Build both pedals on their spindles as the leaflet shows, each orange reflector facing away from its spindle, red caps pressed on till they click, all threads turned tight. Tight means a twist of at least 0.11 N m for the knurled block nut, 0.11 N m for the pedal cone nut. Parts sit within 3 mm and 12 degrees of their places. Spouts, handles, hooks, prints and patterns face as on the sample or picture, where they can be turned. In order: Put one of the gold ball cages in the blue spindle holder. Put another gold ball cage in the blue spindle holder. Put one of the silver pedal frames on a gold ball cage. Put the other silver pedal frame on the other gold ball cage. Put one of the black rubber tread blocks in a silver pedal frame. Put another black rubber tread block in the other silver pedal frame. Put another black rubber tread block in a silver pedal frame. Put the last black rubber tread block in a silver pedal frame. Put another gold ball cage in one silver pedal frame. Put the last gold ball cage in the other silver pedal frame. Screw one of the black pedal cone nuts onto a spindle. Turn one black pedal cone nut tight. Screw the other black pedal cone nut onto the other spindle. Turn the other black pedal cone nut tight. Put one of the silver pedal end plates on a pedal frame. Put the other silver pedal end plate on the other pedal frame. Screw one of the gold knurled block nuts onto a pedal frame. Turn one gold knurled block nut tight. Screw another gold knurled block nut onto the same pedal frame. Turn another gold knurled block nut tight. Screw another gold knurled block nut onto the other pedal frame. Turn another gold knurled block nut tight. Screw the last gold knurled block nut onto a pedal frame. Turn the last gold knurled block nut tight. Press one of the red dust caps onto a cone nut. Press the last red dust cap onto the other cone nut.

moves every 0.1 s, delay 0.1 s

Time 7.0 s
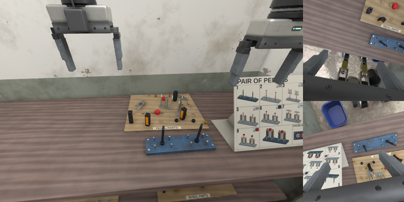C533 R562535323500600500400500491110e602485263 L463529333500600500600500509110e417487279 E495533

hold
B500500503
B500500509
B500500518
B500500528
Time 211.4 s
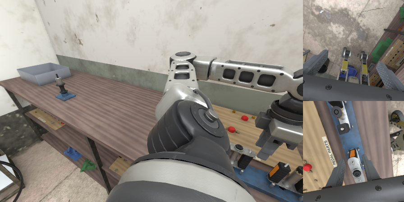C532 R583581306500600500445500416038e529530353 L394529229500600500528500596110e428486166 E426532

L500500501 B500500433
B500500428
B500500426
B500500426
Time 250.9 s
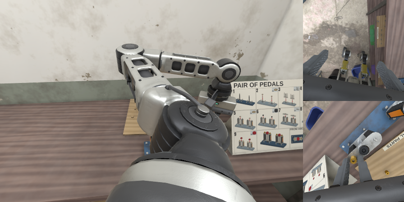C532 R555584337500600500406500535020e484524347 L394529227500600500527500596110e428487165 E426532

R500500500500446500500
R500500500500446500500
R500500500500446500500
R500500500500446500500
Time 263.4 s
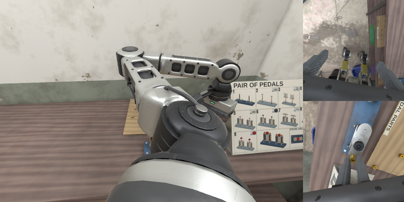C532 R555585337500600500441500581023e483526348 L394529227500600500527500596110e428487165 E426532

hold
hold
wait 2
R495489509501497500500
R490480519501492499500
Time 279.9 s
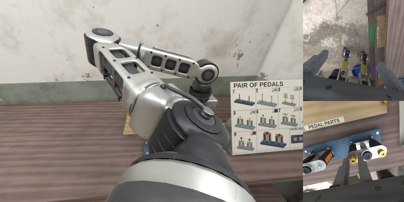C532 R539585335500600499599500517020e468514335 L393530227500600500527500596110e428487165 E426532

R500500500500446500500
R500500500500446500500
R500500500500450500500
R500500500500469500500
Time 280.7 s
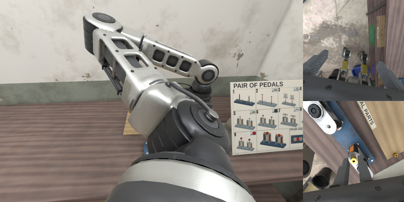C532 R539585335500600500530500595020e470507333 L393530227500600500527500596110e428487165 E426532

hold
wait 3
R500500500500523500500
R500500500500546500500e496514504
R500500500500553500500
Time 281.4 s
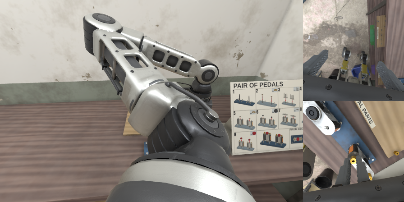C532 R539585335500600500543500590014e470508333 L394530227500600500527500596110e428487165 E426532

R500500500500554500500
R500500500500554500500
R500500500500554500500
R500500500500554500500
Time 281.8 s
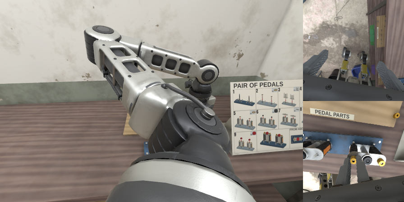C532 R539585335500600500598500521014e468515335 L394530227500600500527500596110e428487165 E426532

R500500500500554500500
R500500499500554499500
R500500499500554499500
R500500500500554500500e497512502
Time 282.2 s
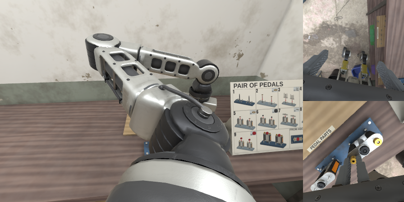C532 R539585335500600500581500442014e467519336 L393530227500600500527500596110e428487165 E426532

R500500500500554500500
R500500500500554500500
R500500500500554500500
R500500500500554500500
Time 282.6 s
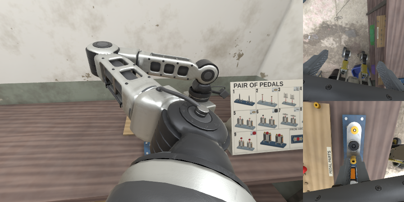C532 R539585335500600500523500403014e467522337 L393530227500600500527500596110e428487165 E426532

R500500500500554500500
R500500500500554500500
R500500499500554500500
R500500499500554500500e502511502
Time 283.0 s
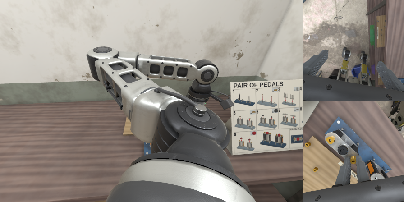C532 R539585335500600500444500417014e466525337 L394530227500600500527500596110e428487165 E426532

R500500500500554501500
R500500500500554500500
R500500500500554500500
R500500500500554500500
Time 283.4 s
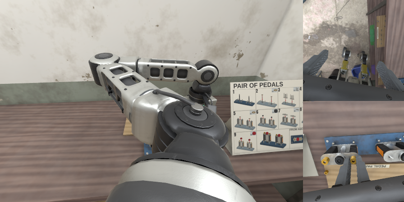C532 R539585335500600500401500485014e466530338 L394530227500600500527500596110e428487165 E426532

R500500500500554500500
R500500500500554500500
R500500500500550500510
R500499500500531500506e502507501
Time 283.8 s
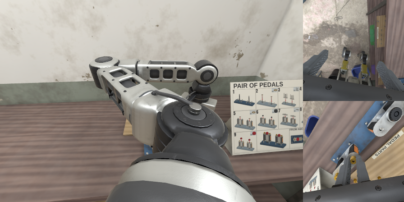C532 R539585335500600500428500569019e466532338 L393530227500600500527500596110e428487165 E426532

R500499500500507500500
R500500500500479500500
R500500500500457500500
R500500500500448501500
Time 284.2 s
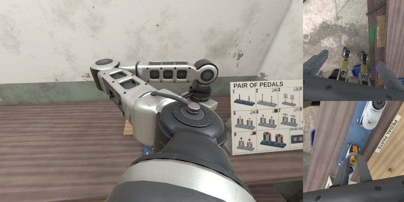C532 R539585335501600500424501565020e467532338 L394530227500600500527500596110e428487165 E426532

R500500500500446500500
R500500500500446500500
R500500500500446500500
R500500500500446500500
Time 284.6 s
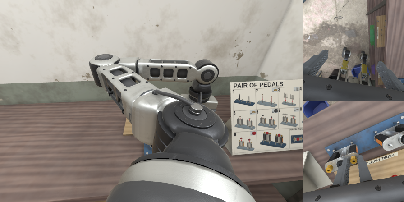C532 R539585335500600500400500500020e467530338 L393530227500600500527500596110e428487165 E426532

R500500500500446500500
R500500500500446500500
R500500500500446500500
R500500500500446499500
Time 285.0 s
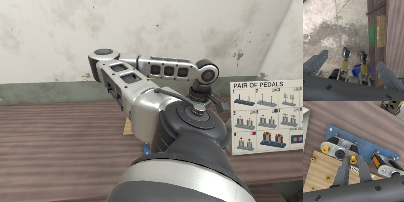C532 R539585335500600500440500420020e467525338 L394530227500600500527500596110e428487165 E426532

R500500500500446499500e499497498
R500500500500446500500
R500500500500446500500
R500500500500446500500
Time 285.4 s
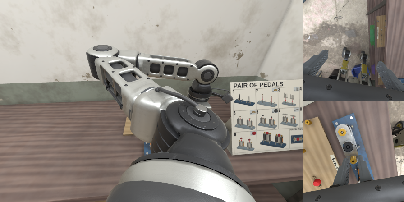C532 R539585335500600500519500402020e467522337 L394530227500600500527500596110e428487165 E426532

R500500500500446500500
R500500500500446500500
R500500500500446500500
R500500500500446500500
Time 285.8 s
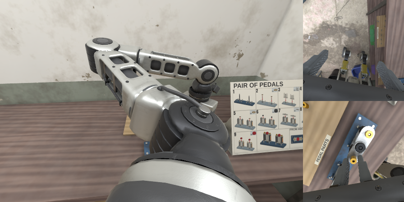C532 R539585335500600500585500447020e468518336 L394530227500600500527500596110e428487165 E426532

R500500500500446500500
R500500500500446500500
R500500500500446500500
R500500500500446500500
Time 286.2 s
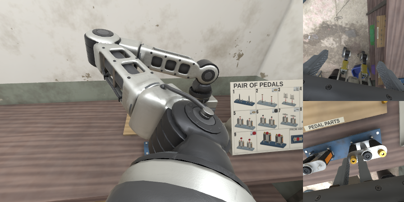C532 R539585335500600500596500526020e469513335 L393530227500600500527500596110e428487165 E426532

R500500500500446500500e502491497
R500500500500446500500
R500500500500450500500
R500500500500469500500
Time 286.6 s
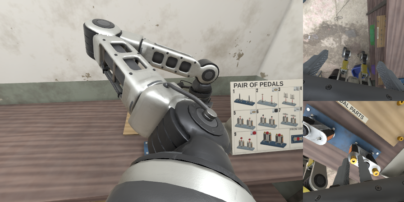C532 R539585335500600500555500584020e470509334 L393529227500600500527500596110e428487165 E426532

R500500500500489500500
hold
R500500500500500500488
hold
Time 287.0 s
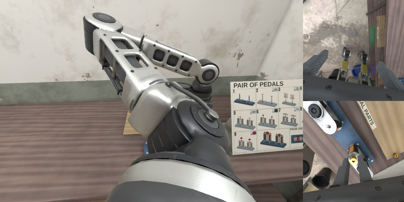C532 R539584335500600500530500596020e470507333 L393529227500600500527500596110e428487165 E426532

hold
hold
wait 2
R500500500500523500500
R500500500500546500500
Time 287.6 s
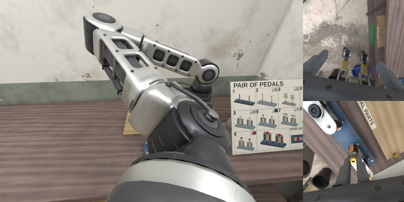C532 R539584335500600500543500590014e470508333 L394529227500600500527500596110e428487165 E426532

R500500500500554500500
R500500500500554500500
R500500500500554500500
R500500500500554500500e496515504
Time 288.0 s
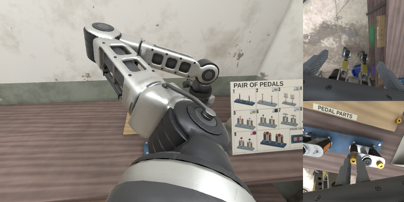C532 R539585335500600500595500530014e469513335 L394529227500600500527500596110e428487165 E426532

R500500500500554500500
R500500499500554500500
R500500499500554500500
R500500500500554500500
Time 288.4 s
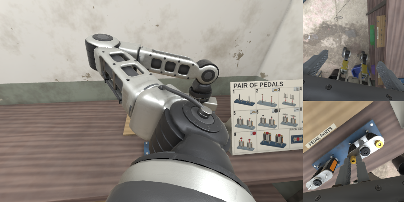C532 R539585335500600500592500460014e468517336 L393530227500600500527500596110e428487165 E426532

R500500500500554500500
R500500500500554500500
R500500500500554500500
R500500500500554500500
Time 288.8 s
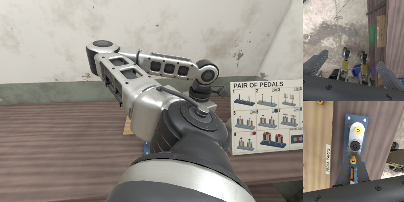C532 R539585335500600500533500405014e467521337 L393530227500600500527500596110e428487165 E426532

R500500500500554500500e500512502
R500500500500554500500
R500500500500554500500
R500500500500554500500
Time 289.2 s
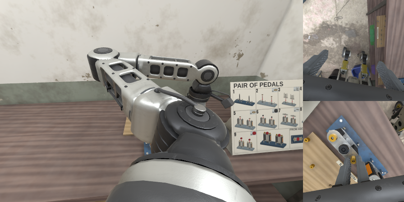C532 R539585335500600500444500417014e467526337 L393530227500600500527500596110e428487165 E426532

R500500499500554500500
R500500499500554500500
R500500500500554500500
R500500500500554500500
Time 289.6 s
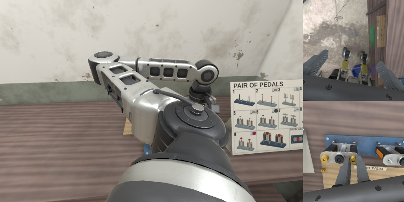C532 R539585335500600500403500475014e467528338 L394530227500600500527500596110e428487165 E426532

R500500500500554500500
R500500500500554500500e500509501
R500500500500554500500
R500499500500550500510
